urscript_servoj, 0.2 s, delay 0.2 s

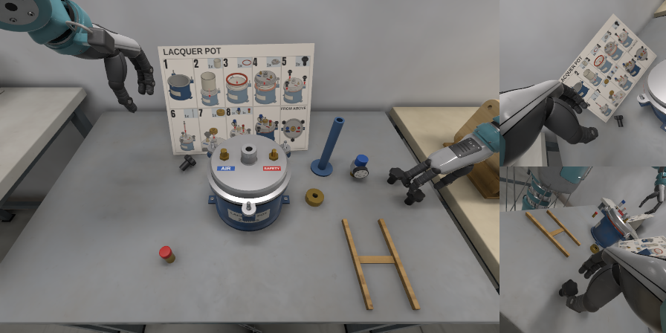R joints 91 65 -95 66 129 -80 -101, 489 -420 836, 1 -1 -100, -8 100 -1, 52, tips 15 14 124, 22 80 125, 4 80 126. L joints 137 49 -116 109 83 -59 52, 560 211 1035, 0 0 -100, -98 18 0, 42, tips 15 -18 124, 22 -75 125, 4 -75 125. Torso joints 232. Base. Head 0 50. Camera 177 0 1281, 64 0 -77, 0 -100 0
servoj([1.5895, 1.1303, -1.6509, 1.1602, 2.2473, -1.3982, -1.7658]) # right
rq_move(118) # right
set_thumb([0.015, 0.014, 0.124]) # right
set_index([0.022, 0.080, 0.125]) # right
set_middle([0.004, 0.080, 0.126]) # right
servoj([2.3855, 0.8600, -2.0299, 1.9048, 1.4489, -1.0361, 0.9158]) # left
rq_move(143) # left
set_thumb([0.015, -0.018, 0.124]) # left
set_index([0.022, -0.075, 0.125]) # left
set_middle([0.004, -0.075, 0.125]) # left
set_torso([0.232])
set_base([0.000, 0.000, 0.0000])
set_head([-0.0017, 0.8715])

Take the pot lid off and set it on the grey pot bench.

servoj([1.6242, 1.1436, -1.6342, 1.2041, 2.2333, -1.4199, -1.7111]) # right
rq_move(117) # right
set_index([0.021, 0.081, 0.125]) # right
servoj([2.3780, 0.8268, -2.0153, 1.9249, 1.4383, -1.0394, 0.9574]) # left
rq_move(132) # left
set_thumb([0.015, -0.016, 0.124]) # left
set_index([0.021, -0.077, 0.125]) # left
set_middle([0.004, -0.077, 0.125]) # left
set_head([-0.0017, 0.8737])
